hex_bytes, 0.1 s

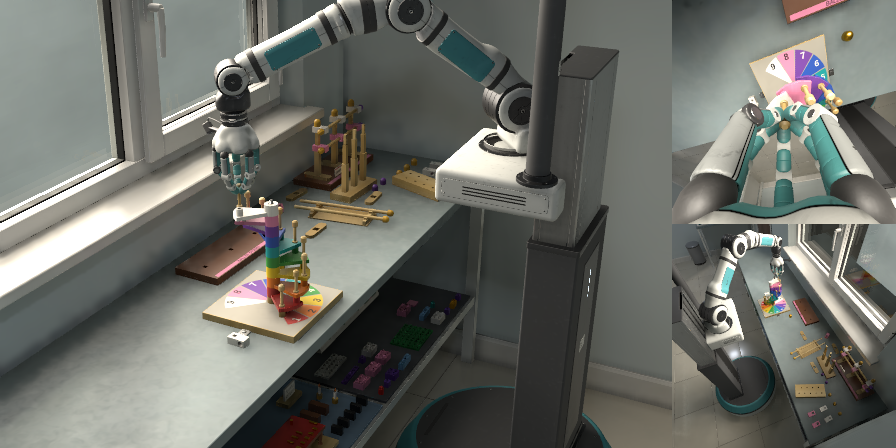R -219 828 2039, 2 100 -1, 98 -3 -17, 9, tips 0 -12 147, 13 -4 147, 8 10 147, -7 9 147, -11 -4 147. Base. Camera 1865, 0 41 91, 100 0 0

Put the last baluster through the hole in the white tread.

7FA7FF814800800800FFF800800800800800800800800800800800800800800800800800800
